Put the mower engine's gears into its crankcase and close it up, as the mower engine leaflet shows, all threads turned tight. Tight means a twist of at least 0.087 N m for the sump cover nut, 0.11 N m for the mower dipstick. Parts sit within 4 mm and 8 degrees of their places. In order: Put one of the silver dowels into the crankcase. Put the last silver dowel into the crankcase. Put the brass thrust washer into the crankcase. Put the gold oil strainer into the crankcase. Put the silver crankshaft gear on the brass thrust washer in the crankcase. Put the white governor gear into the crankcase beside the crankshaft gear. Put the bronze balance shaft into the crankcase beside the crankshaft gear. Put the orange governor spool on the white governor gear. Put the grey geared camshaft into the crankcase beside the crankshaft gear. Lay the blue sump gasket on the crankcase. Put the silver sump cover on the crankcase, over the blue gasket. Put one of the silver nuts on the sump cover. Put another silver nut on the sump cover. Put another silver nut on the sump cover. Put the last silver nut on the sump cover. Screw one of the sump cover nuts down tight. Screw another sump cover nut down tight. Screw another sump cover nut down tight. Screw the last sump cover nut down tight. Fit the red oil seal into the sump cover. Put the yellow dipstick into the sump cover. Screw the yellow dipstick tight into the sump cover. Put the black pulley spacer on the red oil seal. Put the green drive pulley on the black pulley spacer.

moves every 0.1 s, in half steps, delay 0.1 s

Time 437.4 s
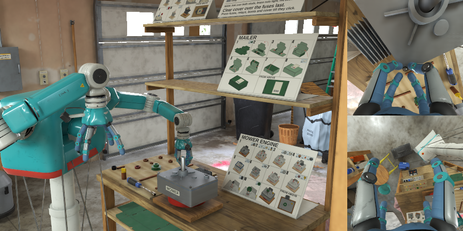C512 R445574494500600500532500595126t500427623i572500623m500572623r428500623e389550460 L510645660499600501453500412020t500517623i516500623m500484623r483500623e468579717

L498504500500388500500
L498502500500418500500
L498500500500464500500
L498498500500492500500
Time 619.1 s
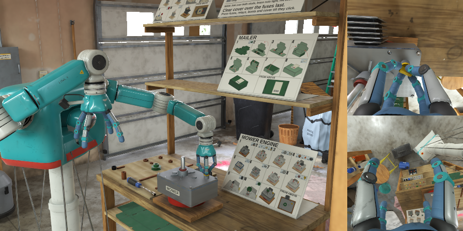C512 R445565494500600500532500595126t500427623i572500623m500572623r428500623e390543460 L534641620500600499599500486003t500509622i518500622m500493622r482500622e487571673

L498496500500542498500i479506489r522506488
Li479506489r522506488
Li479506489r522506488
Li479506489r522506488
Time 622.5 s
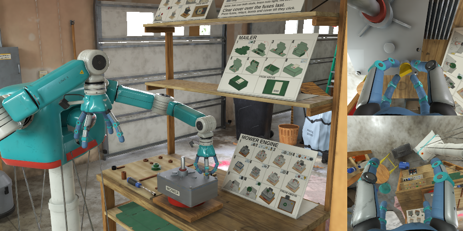C512 R445565494500600500532500595126t500427623i572500623m500572623r428500623e390543460 L534641619500600502494498600036t500525624i525500623m500476623r475500623e486573671

L498498500500388500500
L498498502500388500500e501502496
L498498502500386500500
L500496502500386500500
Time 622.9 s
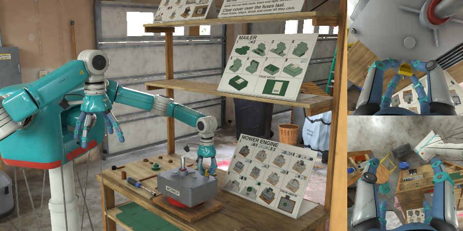C512 R445565494500600500532500595126t500427623i572500623m500572623r428500623e390543460 L534641620499600503421497561036t500525624i525500623m500476623r475500623e486574670

L498498502500386500500
L498496502500386500500
L498496500500388500500e498504500
L496498501500388500500
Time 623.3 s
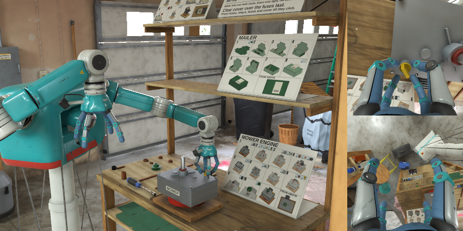C512 R445564494500600500532500595126t500427623i572500623m500572623r428500623e390543460 L534641620497600502402497480036t500525624i525500623m500476623r475500623e485576670

L496496503500388500500
L496498503500394500500
L498496500500434500500
hold
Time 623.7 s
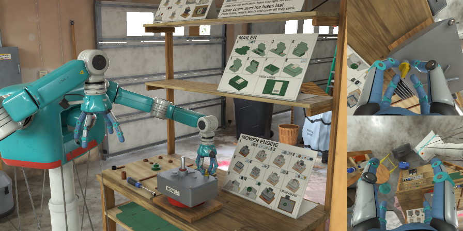C512 R445565494500600500532500595126t500427623i572500623m500572623r428500623e390543460 L534641620496600500445498416036t500525624i525500623m500476623r475500623e485578670

L498498500500496500500
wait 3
L498496500
Lt500494500i496500500m500505500r506500500
hold
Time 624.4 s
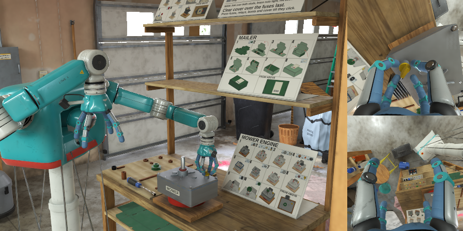C512 R445565494500600500532500595126t500427623i572500623m500572623r428500623e390543460 L534641620496600500449498414036t500525624i525500623m500476623r475500623e484579670

Lt500494499i496500500m500505500
Lt500494499i496500500m500505500r506500499
Lt500499500i496500501m500501500r506500500
Li496500501r506500500
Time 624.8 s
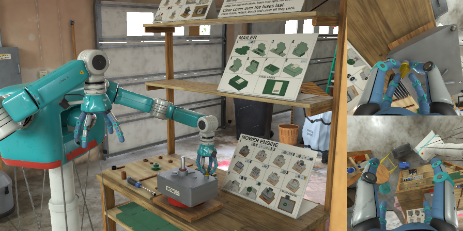C512 R445565494500600500532500595126t500427623i572500623m500572623r428500623e390543460 L534641620496600500449498414027t500520623i521500623m500480624r481500623e484579670

Li495500500r505500500
Li494500499r506500499
Lt500499499i493500499r506500499
Lr505500500
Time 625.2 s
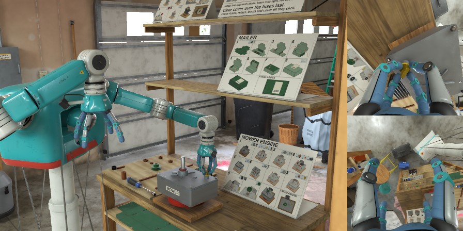C512 R445565494500600500532500595126t500427623i572500623m500572623r428500623e390543460 L534641620496600500449498414027t500520624i516500623m500479624r487500623e484579670

Li495500500r505500500
Li495500500r499500500
Li495500500r499500500
Lt500495498i494500497m500508497r507500496
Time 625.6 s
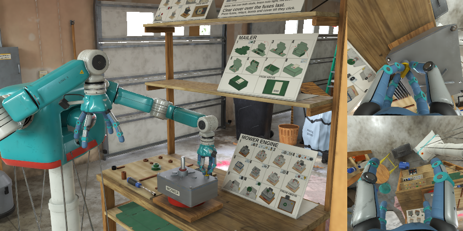C512 R445564494500600500532500595126t500427623i572500623m500572623r428500623e390543460 L534641620496600500449498414027t500520623i511500624m500479624r491500624e484579670

Lt500490495i488500492m500515493r516500491
Lt500487494i484500489m500519491r520500488
L498496500500526498500r518500489
L500496500500572498500
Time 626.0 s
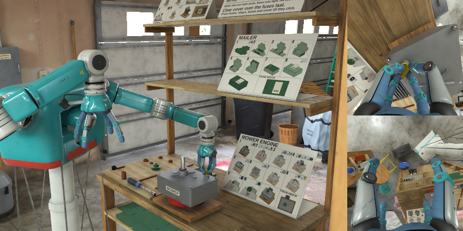C512 R445565494500600500532500595126t500427623i572500623m500572623r428500623e390543460 L534641620496600500447498415024t500519623i509500623m500481623r492500623e484579670

L500496500500602500500r517500490e504486497
L500496500500610500500
L500496498500612500500
L500496498500614500500t500487494i483500489m500518491r518500489
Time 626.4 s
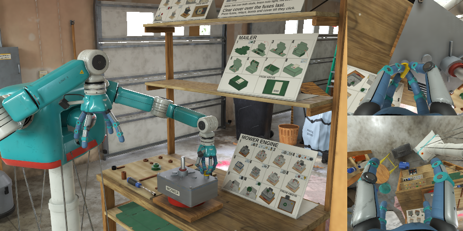C512 R445564494500600500532500595126t500427623i572500623m500572623r428500623e390543460 L534641620497600502403497474024t500519623i509500623m500482623r492500623e485577670

L498496498498612500500t500486493i481500487m500520489r520500487
L498496498498612500500t500484492i479500486m500522488r522500485e504488501
L498496498500614500500t500483491i478500484m500523487r523500484
L497496496500614498500t500486493i481500487m499520489r520500487
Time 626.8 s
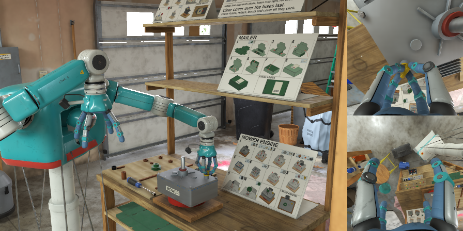C512 R446564494500600500532500595126t500427623i572500623m500572623r428500623e390543460 L534641620498600503417497555023t500518623i509500623m500482623r493500623e486575670

L497496496500612500500t500484492i479500485m499522488r522500485
L495496497500612500500t500483491i478500484m499523487r523500484
L495496497498614500500
L496496499498612500500
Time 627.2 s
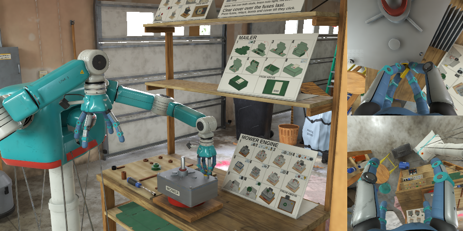C512 R446565494500600500532500595126t500427623i572500623m500572623r428500623e390543460 L534641620500600503487497599023t500518623i509500622m500482623r493500623e486574670

L496496499500612500500e501490506
L494496499500614500500
L494494499500614500500
L494496499500612500500
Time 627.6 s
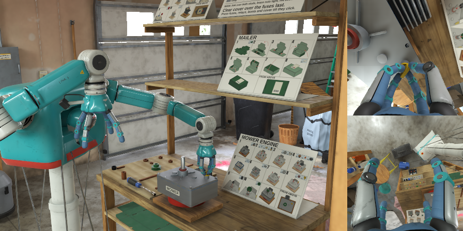C512 R446565494500600500532500595126t500427623i572500623m500572623r428500623e390543460 L534641620501600501566499575023t500518623i509500622m500482623r493500623e486572672

L494496501500612500500
L494494501498614500500e503490504
L494494501498614500500
L496496503500612500500
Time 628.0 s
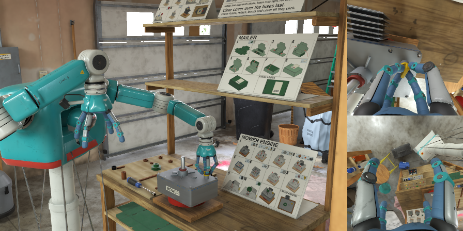C512 R446564494500600500532500595126t500427623i572500623m500572623r428500623e390543460 L534641620500600499600500500022t500518623i509500622m500482623r493500623e486571673

L496494503500588500500
L497494505500544500500
Lt500490494i476500484m500522487
hold
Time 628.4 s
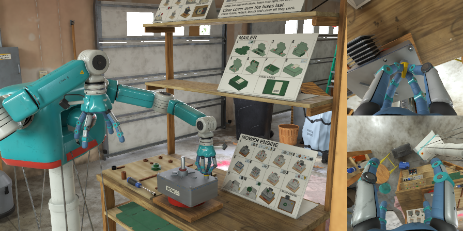C512 R446565494500600500532500595126t500427623i572500623m500572623r428500623e390543460 L534641619499600498587500451016t500512620i511500623m500483622r493500622e487571672

hold
L499494504500508498500
L499494504500518498500
L499494504500522500500
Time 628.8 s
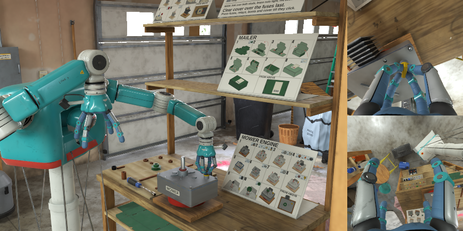C512 R446565494500600500532500595126t500427623i572500623m500572623r428500623e390543460 L534641619499600498585500448015t500512620i511500623m500484622r493500623e487571673

L498494502500522500500r523500483
L498496502500524500500m500519489
L498496502500524500500m500518489r525500482
L496496501500524500500t500491495i476500483m500516491e502490500
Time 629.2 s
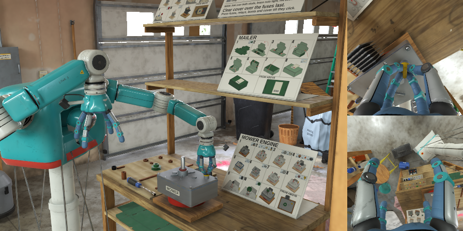C512 R445565494500600500532500595126t500427623i572500623m500572623r428500623e390543460 L534641620499600498576500435011t500512620i511500623m500487621r491500624e487571672

L496496501500518498500t500492495i475500483m500515491e508468498
L496496503500512498500t500491495i475500483m500517489r526500482
hold
hold
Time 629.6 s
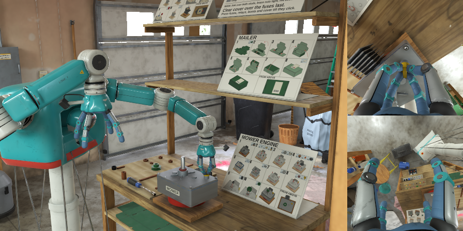C512 R446565494500600500532500595126t500427623i572500623m500572623r428500623e390543460 L534641620499600499572500430009t500511620i512500624m500488621r490500624e488567672

hold
Lt500496497i486500492m500509495r514500492
Lt500500499i499500500m500501500r501500500
Lt500502500i502500500m500498500r498500500
Lt500503500i503500500m500497500r497500500
Lt500503500i504500499m500496499r496500499
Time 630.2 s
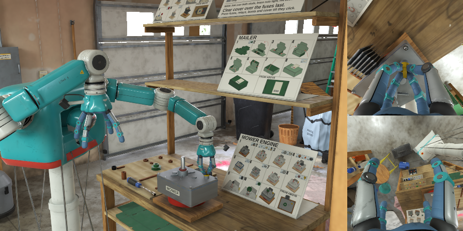C512 R446565494500600500532500595126t500427623i572500623m500572623r428500623e390543460 L534641620499600499570500429013t500513620i513500624m500486621r489500624e488567672

Lt500509501i512500499m500491500r488500499
Lt500510502i513500499m500491501r484500498
Lt500507502m500493502r484500498
Lt500504502i504500500m500496502r493500500
